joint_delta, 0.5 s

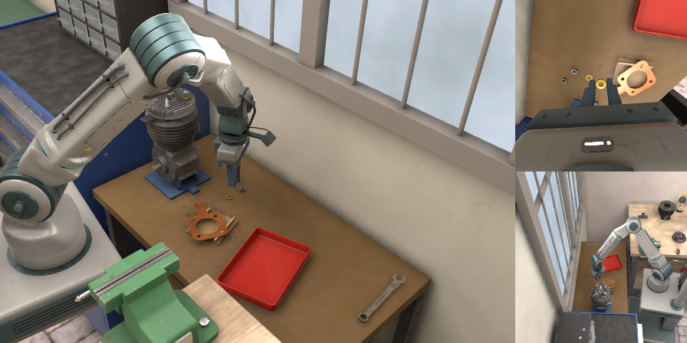R joints 36 42 48 115 -45 44 90, 513 15 100, -1 1 -100, -76 -65 0, 20. Torso joints 502. Base. Camera -38 -881 943, 45 65 -61, 83 -56 2

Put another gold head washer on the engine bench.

R431581403498402412576497 B500500500
